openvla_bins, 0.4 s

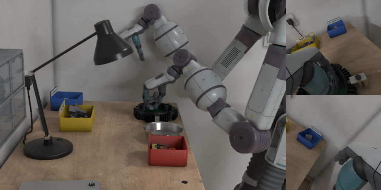R -75 -186 2020, -3 96 27, -100 -3 -2, 119, tips 21 -14 152, 30 130 154, 6 130 155. L 45 46 1817, -8 92 39, 98 1 18, 0, tips 20 -47 152, 27 -77 155, 8 -54 83. Base. Camera 567, 3 -96 -27

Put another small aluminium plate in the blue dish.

128 128 128 128 128 128 255 128 128 128 128 128 128 128 128 128 128 122 127 128 128 128 0 129 128 128 128 128 128 128 128 126 128 128 128
